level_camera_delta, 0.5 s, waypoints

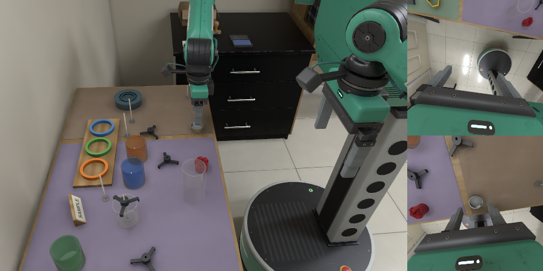R 3 631 820, 0 100 0, -10 0 99, 60. L 240 382 421, 0 100 0, -10 0 99, 110. Camera 1549, 2 66 75, 100 -4 0

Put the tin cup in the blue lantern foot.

R500507500500500500500 L504501497500500500500
